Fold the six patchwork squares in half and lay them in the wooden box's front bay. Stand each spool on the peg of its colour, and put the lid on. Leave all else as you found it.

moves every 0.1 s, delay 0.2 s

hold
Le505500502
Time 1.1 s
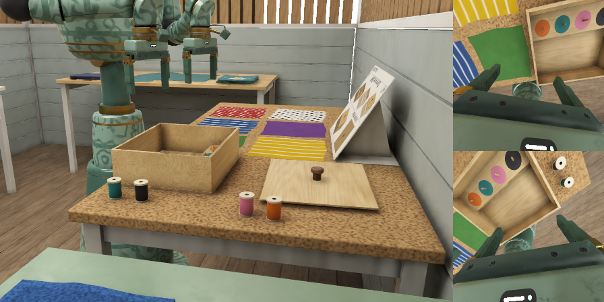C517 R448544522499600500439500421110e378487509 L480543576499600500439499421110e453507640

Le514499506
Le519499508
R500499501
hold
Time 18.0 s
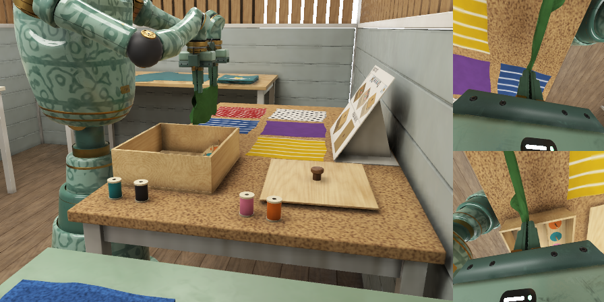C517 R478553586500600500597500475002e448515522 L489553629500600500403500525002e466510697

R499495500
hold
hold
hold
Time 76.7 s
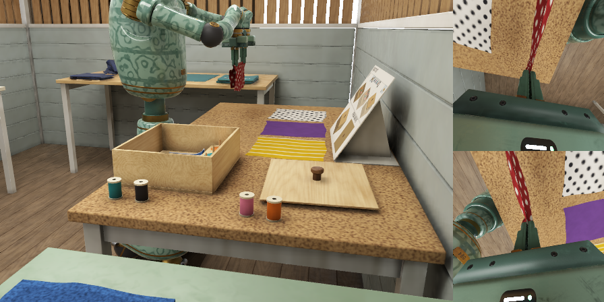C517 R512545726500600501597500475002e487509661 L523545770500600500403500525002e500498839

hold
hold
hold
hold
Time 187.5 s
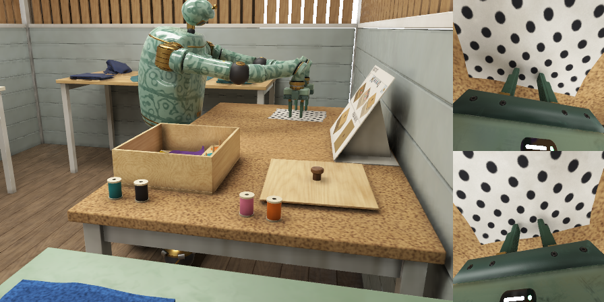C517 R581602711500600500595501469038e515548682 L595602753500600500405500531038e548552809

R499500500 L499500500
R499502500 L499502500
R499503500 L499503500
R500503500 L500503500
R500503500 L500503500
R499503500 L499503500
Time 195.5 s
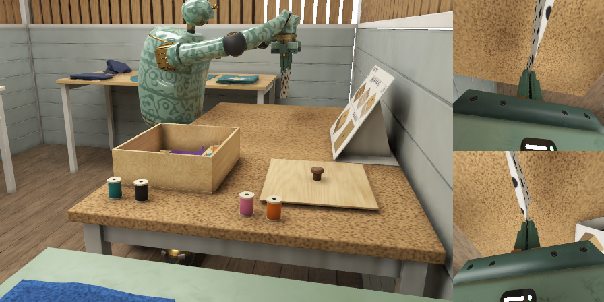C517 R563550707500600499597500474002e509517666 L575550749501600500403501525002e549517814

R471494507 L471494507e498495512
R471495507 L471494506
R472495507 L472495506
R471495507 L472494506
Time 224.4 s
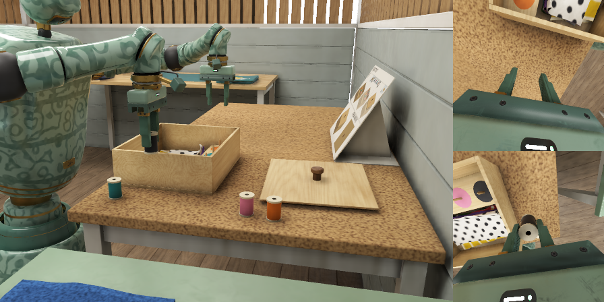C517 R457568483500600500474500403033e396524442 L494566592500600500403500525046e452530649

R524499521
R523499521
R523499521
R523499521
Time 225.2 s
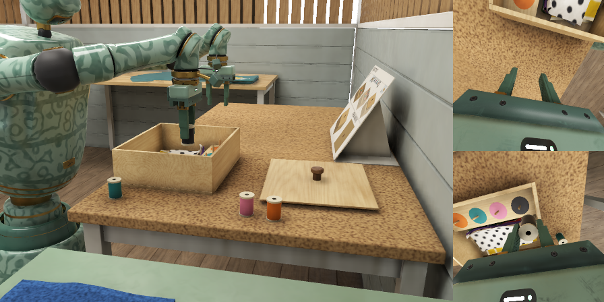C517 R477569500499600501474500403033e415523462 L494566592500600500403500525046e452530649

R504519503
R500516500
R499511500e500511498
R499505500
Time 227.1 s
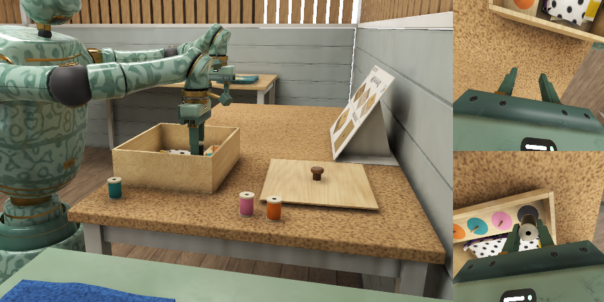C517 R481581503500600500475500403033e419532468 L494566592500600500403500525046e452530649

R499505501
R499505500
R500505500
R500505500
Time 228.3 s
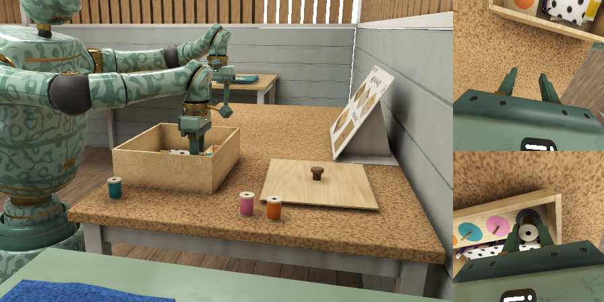C517 R481588503500600500475500403033e418536468 L494566592500600500403500525046e452530649

R499499500
hold
hold
hold
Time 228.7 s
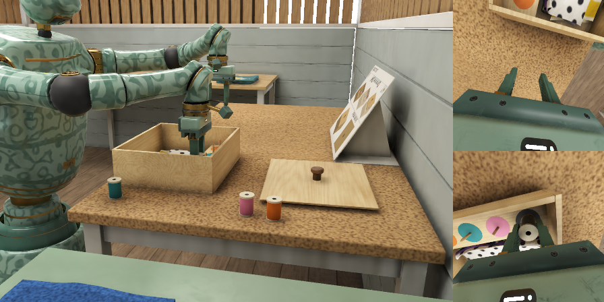C517 R481588503500600500475500403033e418536468 L494566592500600500403500525046e452530649

hold
hold
R500499500500500500510
R499499500500501500509
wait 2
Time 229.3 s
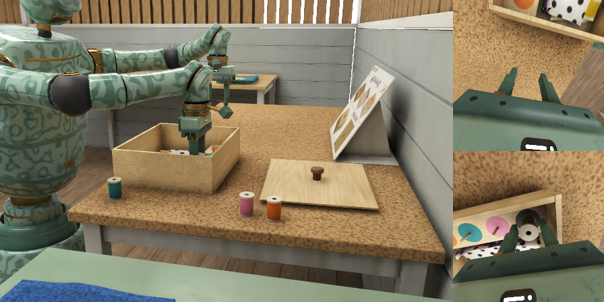C517 R482588503500600500475500403043e419536468 L494566592500600500403500525046e452530649

R500498500
R500495500
R499491500
R499487500500499499500
R499478500
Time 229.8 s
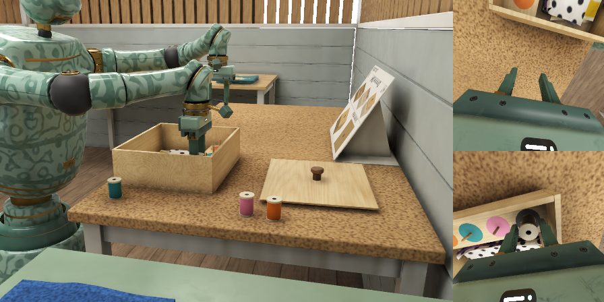C517 R481587503500600500474500403042e419536468 L494566592500600500403500525046e452530649

R498470500500500500500
R493468498
R486473495500501500503
R477484490
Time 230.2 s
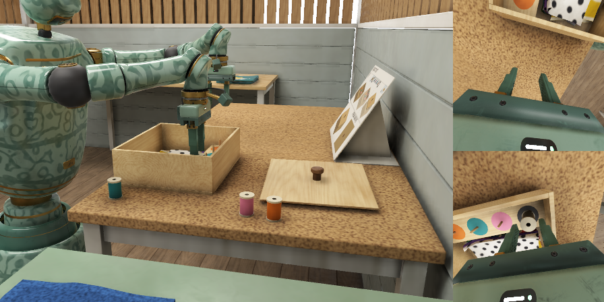C517 R481579503501600500475500403042e418531467 L494566592500600500403500525046e452530649

R469495487
R466500486
R465501486501500501503
R465501486
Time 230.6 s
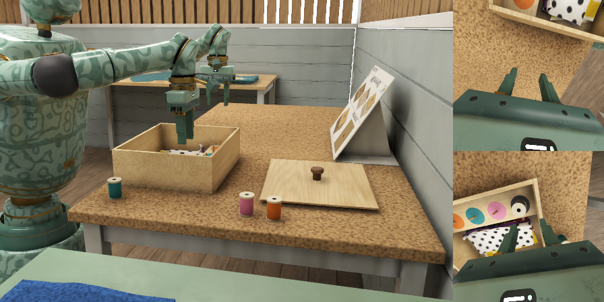C517 R473572499501600499474500403045e413526459 L494566592500600500403500525046e452530649

R465501486
R465501486
R465501486500500501503
R465501486
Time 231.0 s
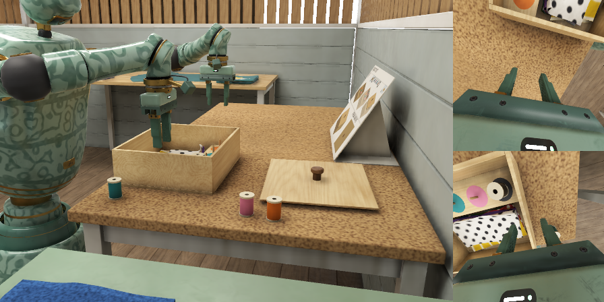C517 R459572494501600500474500403048e403525448 L494566592500600500403500525046e452530649

R465501486
R465501486
R466503487500500501503
R471512489e477511486
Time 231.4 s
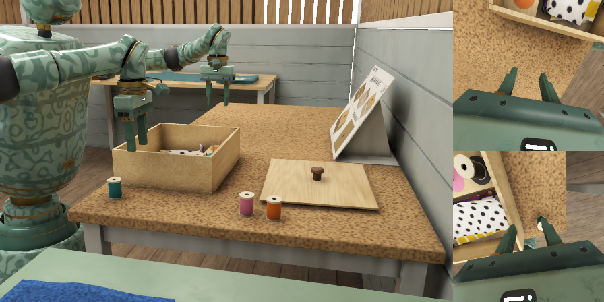C517 R444573488501600500474500403051e392525439 L494566592500600500403500525046e452530649

R478521491
R488526495
R496525499
R499520501
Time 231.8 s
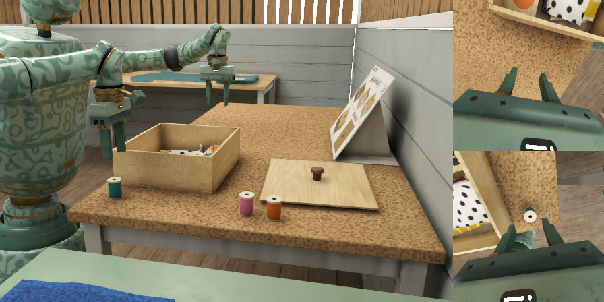C517 R433577484501600500474500403054e382529433 L493566592500600500403500525046e452531649

R499513500
R499506500
hold
hold
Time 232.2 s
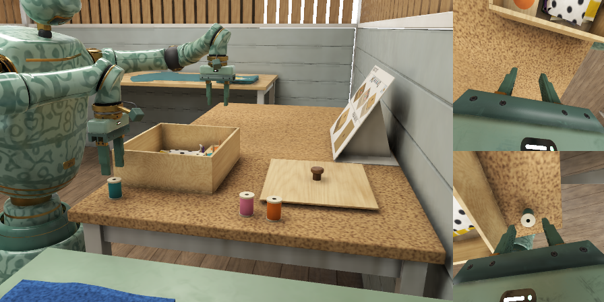C517 R432586484500600500474500403054e381533432 L494566592500600500403500525046e453531649

R500499500
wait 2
R500502500
R500506500
R499511500
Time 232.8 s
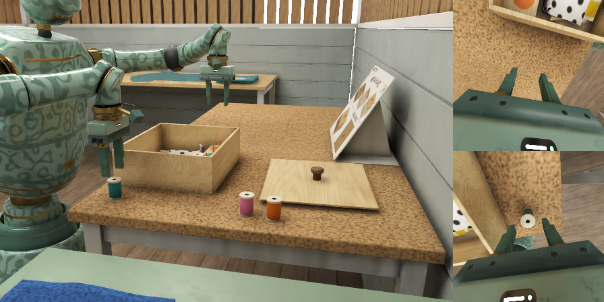C517 R432586484500600500474500403054e381534432 L494566592500600500403500525046e453530649

R499514501
R499515501500499500500
R500515501
R500513500
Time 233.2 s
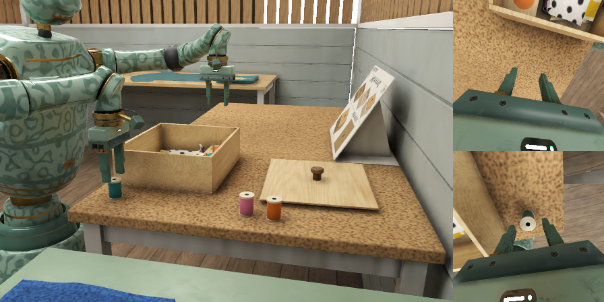C517 R432590484500600500474500403054e381536432 L494566592500600500403500525046e453531649

R500511500
R499508500
R499505501
hold
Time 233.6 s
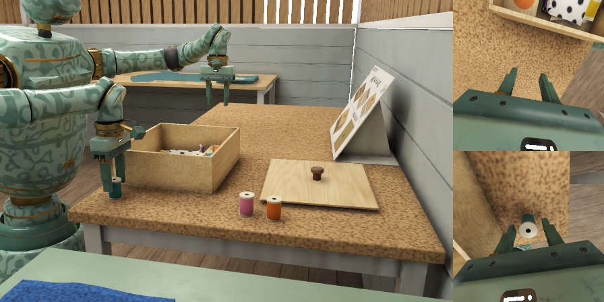C517 R432596484500600500475500403054e381539433 L494566592500600500403500525046e453530649

R500500500
hold
hold
R499500500500500500496
hold
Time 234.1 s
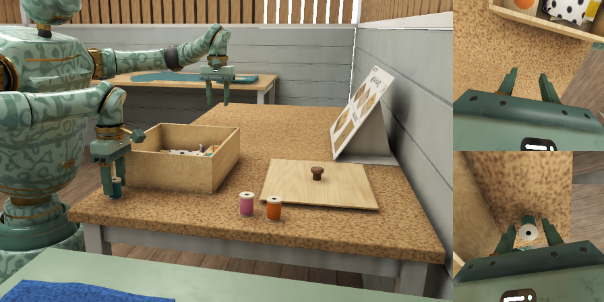C517 R432598484500600500475500403054e381540433 L494566592500600500403500525046e453530649

R500499500500500500496
R500499500
R500499500500500500497
hold
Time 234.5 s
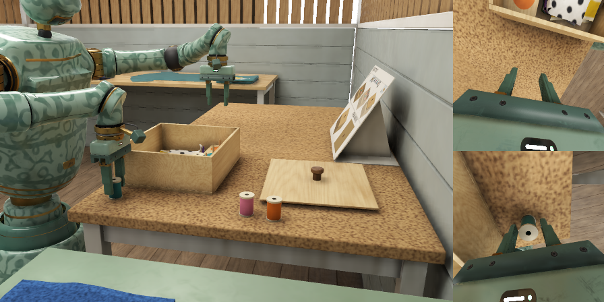C517 R432598484500600500475500403047e381540433 L494566592500600500403500525046e453531649

R499500500500500500496
hold
hold
R500499500500500499495
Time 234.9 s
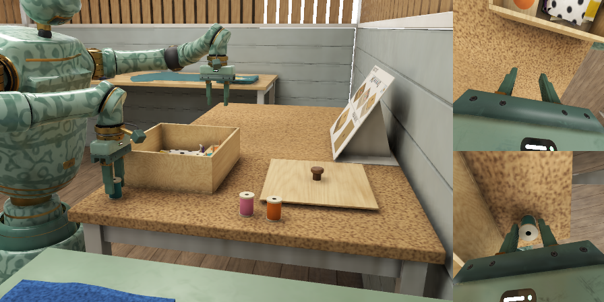C517 R432598484500600500475500403040e381540433 L494566592500600500403500525046e453530649

hold
hold
hold
R499499501500500500495
hold
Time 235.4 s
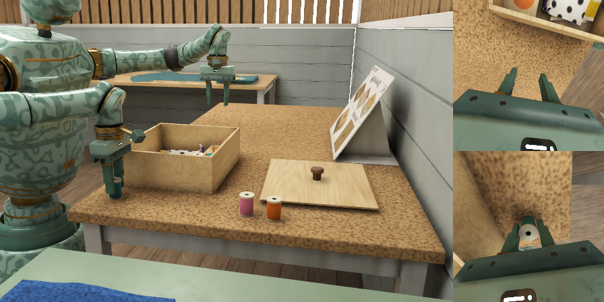C517 R432598484501600500475500403035e381540433 L494566592500600500403500525046e453530649

hold
hold
R500500500500500500496
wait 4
R499493500
R499485500
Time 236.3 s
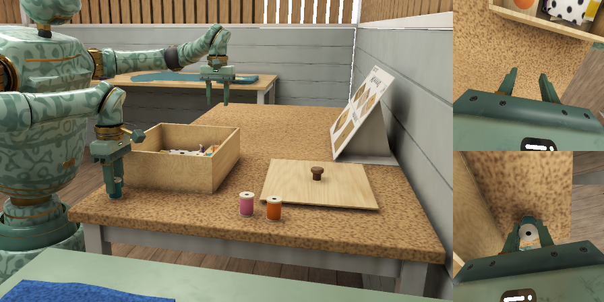C517 R432598484500600500475500403033e381540433 L494566592500600500403500525046e452530649

R499475500
R499468500
R500464500500500501500
R500464500
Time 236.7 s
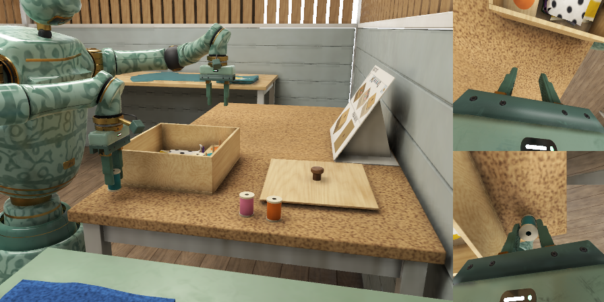C517 R432591484501600500475500403033e381537432 L494566592500600500403500525046e453531649

R500464500
R502466502
R509471509
R516479516
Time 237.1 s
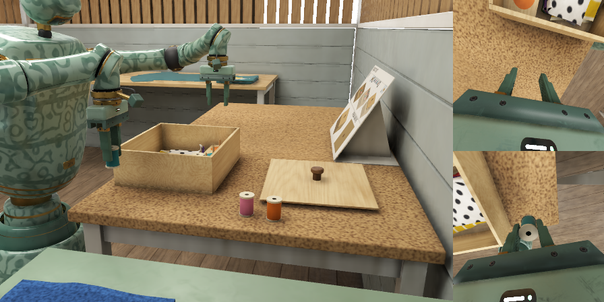C517 R432576484500600500475500403033e381529433 L494566592500600500403500525046e452531649

R521489521
R524496524
R525499525
R525499525
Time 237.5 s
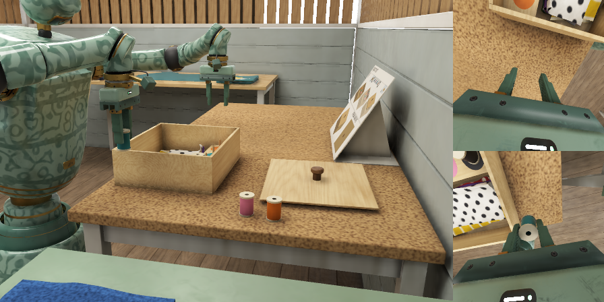C517 R439568490499600500475500403033e389522437 L494566592500600500403500525046e452530649

R525500525e527502523
R525500525e526503524
R525500525
R525500525
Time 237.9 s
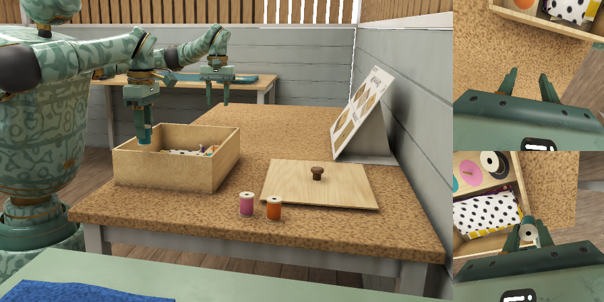C517 R450568501499600500475500403033e401521446 L494566592500600500403500525046e453530649

R525500524
R526500525
R526500525
R526500525
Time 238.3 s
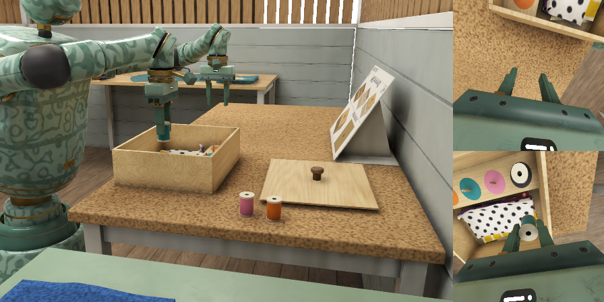C517 R461568510499600500475500403033e411521457 L494566592500600500403500525046e453531649

R525499524
R525499524
R525500524
R526500525
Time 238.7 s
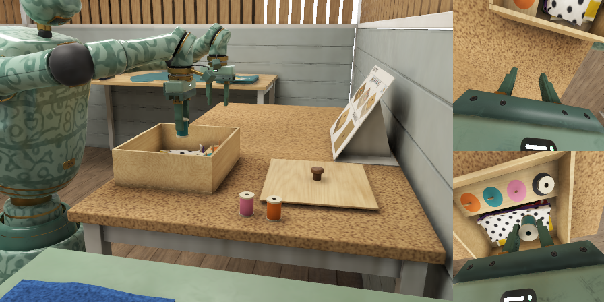C517 R472568521499600500475500403033e419521470 L494566592500600500403500525046e453531649

R526500525
R526500525
R524504524
R521508521
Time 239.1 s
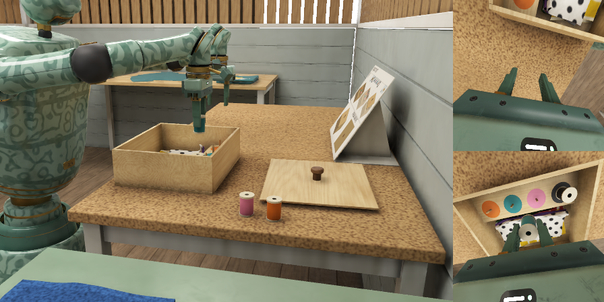C517 R483568531499600501475500403033e425522487 L494566592500600500403500525046e453531649

R513516512
R505521504
R501519500
R500513499
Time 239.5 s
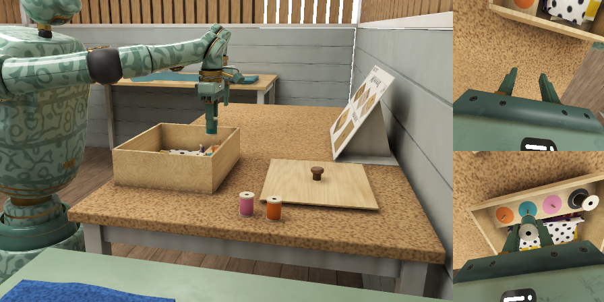C517 R490573538499600500475500403033e427524504 L494566593500600500403500525046e453531649

R499506500
hold
hold
hold
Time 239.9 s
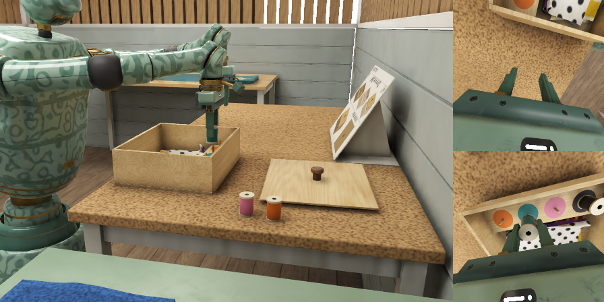C517 R490578538500600501475500403033e427528503 L494566592500600500403500525046e453531649

hold
R501500500
R501501500499501500500
R501502501
R500503501
R499504500500500499500
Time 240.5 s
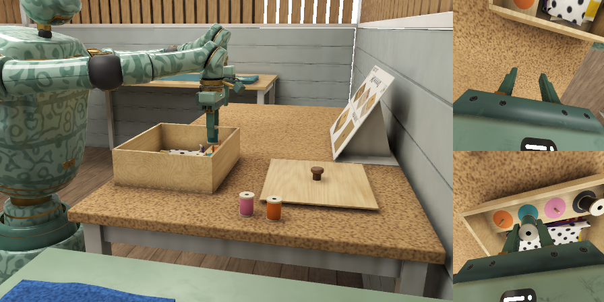C517 R491578538499600500475500403033e427528503 L494566592500600500403500525046e453531649

R499505500
R499505500
R499505500
R500505500
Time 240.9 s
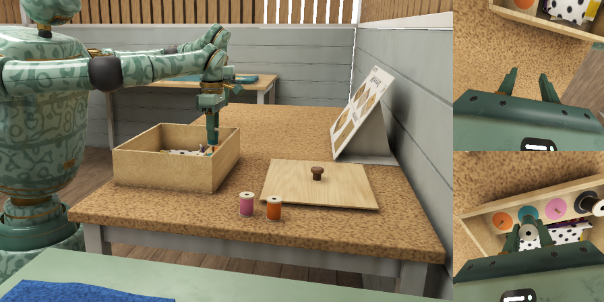C517 R491580538500600500474500403033e427529503 L494566592500600500403500525046e453531649

R500505500
R499505501
R499505500
R499505500
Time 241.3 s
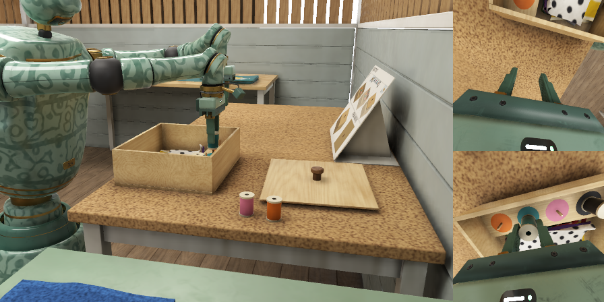C517 R491583538500600500474500403033e427531503 L494566592500600500403500525046e453531649

R499505500
R499505500
R500505500
R500505500
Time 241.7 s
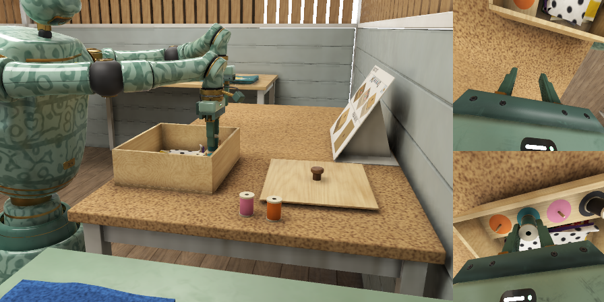C517 R491585538500600500474500403033e427532503 L494566592500600500403500525046e453531649

R499505500
R499504500
hold
R500501500
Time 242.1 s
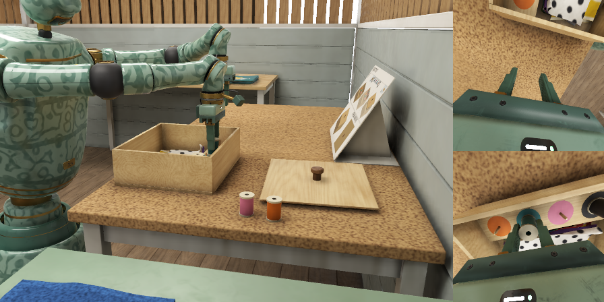C517 R491587538500600500474500403033e427533503 L494566592500600500403500525046e453531649

R500502500
R499499500
hold
hold
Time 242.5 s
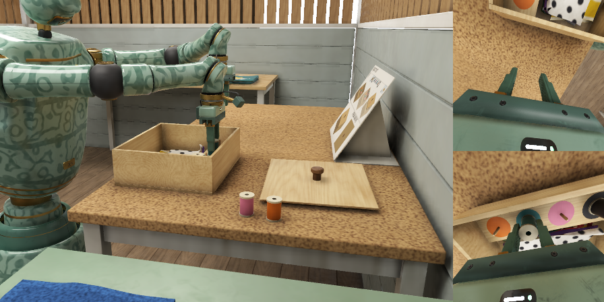C517 R491588538500600500474500403033e427534503 L493566592500600500403500525046e453531649

hold
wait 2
R500500500500500500510
R499499500501499500505
R499499500501499500508
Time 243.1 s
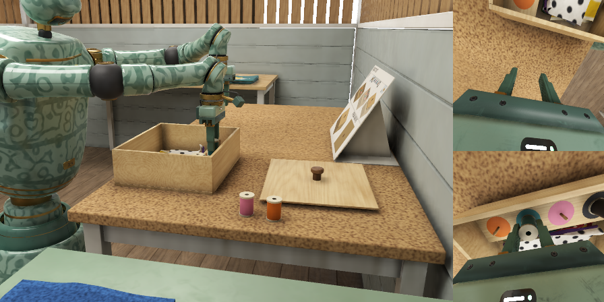C517 R491588538500600500474500403033e427534503 L494566592500600500403500525046e453531649

hold
hold
hold
hold
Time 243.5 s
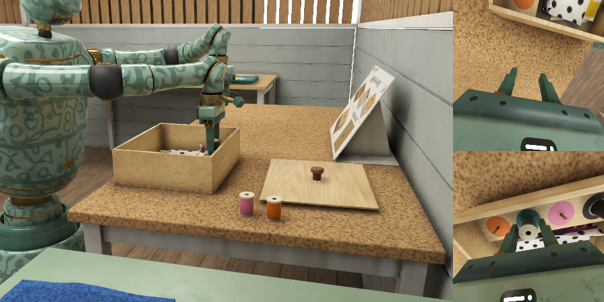C517 R491588538500600501475501403042e427534502 L494566592500600500403500525046e453531649

R499498500
R499495500
R500491500
R500487500
R499478500
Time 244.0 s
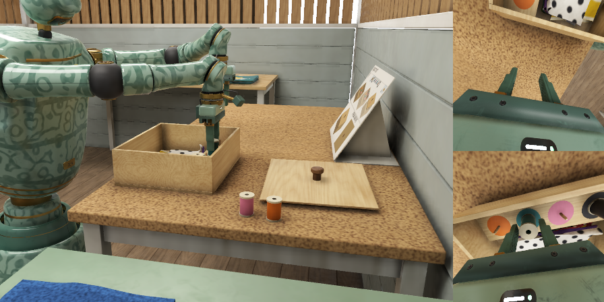C517 R491587538500600500475501403042e427533502 L494566592500600500403500525046e453531649

R499470499
R498467494
R496470488
R494482478
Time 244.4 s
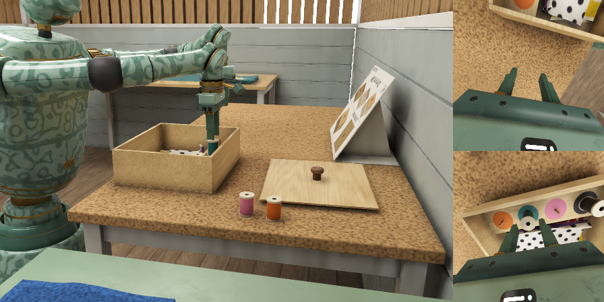C517 R491577537500600501475501403042e427529503 L494566592500600500403500525046e453531649

R492494469500500501503
R492500465
R492500465
R491500465
